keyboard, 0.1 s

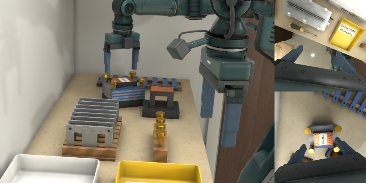R -35 425 1504, 0 100 0, 84 0 54, 96. L 147 289 705, 0 100 0, -14 0 99, 110. Base. Camera 553, 2 32 95, 100 -5 0

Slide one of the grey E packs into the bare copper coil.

R> d3 w1 e2
